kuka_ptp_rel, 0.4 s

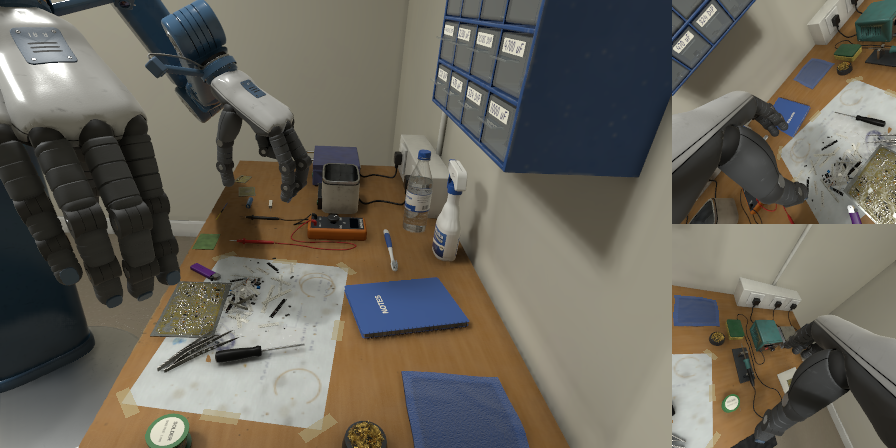R joints 47 13 -51 103 15 -99 53, 738 24 333, 0 0 -100, 100 0 0, 136, tips 21 -15 175, 30 148 177, 6 149 178, -18 150 173, -40 147 146. L joints -6 34 -8 136 8 -97 48, 520 345 232, -3 1 -100, -90 -43 2, 103, tips 21 -4 177, 34 -129 178, 9 -129 178, -14 -57 93, -30 -56 84. Torso joints 540. Camera 1131 -93 538, -61 65 -46, 71 70 4

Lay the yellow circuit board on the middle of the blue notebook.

R: PTP_REL {A1 0.02, A2 -0.05, A3 -0.04, A4 -0.02, A5 -0.03, A6 -0.03, A7 0.01}
L: PTP_REL {A1 2.36, A2 -9.51, A3 -10.92, A4 -6.59, A5 -15.54, A6 -2.62, A7 8.11}
L: GRIP(105.1)
